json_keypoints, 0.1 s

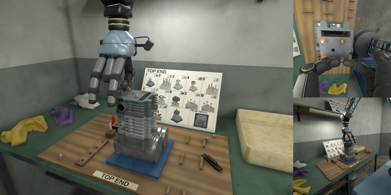R 598 -99 282, -7 -1 -100, -99 -10 7, 6, tips 0 -17 158, 30 95 176, 0 12 160, -30 95 176. Base. Camera 204 -407 442, 82 45 -35, 48 -88 -1
{"arm": {"points": [606.3, -97.6, 402.1, 610.5, -97.6, 281.5, 585.1, -100.1, 283.3], "thumb": [0.0, -16.6, 158.3], "index": [30.3, 94.8, 176.1], "middle": [0.0, 12.3, 159.8], "ring": [-30.3, 94.9, 176.1]}, "base": [0.0, 0.0, 0.000]}

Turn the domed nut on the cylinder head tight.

{"arm": {"points": [606.3, -96.4, 401.1, 611.9, -95.4, 280.4, 584.3, -102.6, 282.4], "thumb": [0.0, -16.8, 158.3], "index": [30.3, 94.6, 176.2], "middle": [0.0, 13.5, 159.8], "ring": [-30.3, 94.5, 176.3]}}
